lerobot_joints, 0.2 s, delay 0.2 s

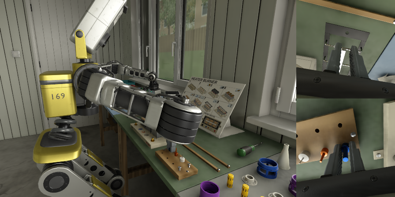R joints 69 62 -83 128 75 -87 64, 332 -223 32, 0 -1 -100, -3 100 -1, 15. L joints 96 52 -106 90 -92 71 -140, 516 293 65, 15 0 -99, -2 100 -1, 17. Torso joints 301. Base. Camera -6 -779 398, 38 89 -23, 92 -39 -1
{"right_j1.pos": 69.0, "right_j2.pos": 62.2, "right_j3.pos": -82.9, "right_j4.pos": 128.4, "right_j5.pos": 74.9, "right_j6.pos": -87.3, "right_j7.pos": 64.2, "right_grip.pos": 13, "left_j1.pos": 95.7, "left_j2.pos": 52.5, "left_j3.pos": -106.3, "left_j4.pos": 90.0, "left_j5.pos": -91.8, "left_j6.pos": 71.3, "left_j7.pos": -140.5, "left_grip.pos": 15, "t1.pos": 300.9, "forward.pos": 0.0, "left.pos": 0.0, "turn_left.pos": 0.0}

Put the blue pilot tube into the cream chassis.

{"right_j1.pos": 73.5, "right_j2.pos": 59.9, "right_j3.pos": -79.1, "right_j4.pos": 130.5, "right_j5.pos": 81.2, "right_j6.pos": -93.0, "right_j7.pos": 67.8, "right_grip.pos": 9, "left_j1.pos": 95.6, "left_j2.pos": 52.4, "left_j3.pos": -106.3, "left_j4.pos": 89.9, "left_j5.pos": -91.8, "left_j6.pos": 71.2, "left_j7.pos": -140.5, "left_grip.pos": 15, "t1.pos": 300.9, "forward.pos": 0.0, "left.pos": 0.0, "turn_left.pos": 0.0}
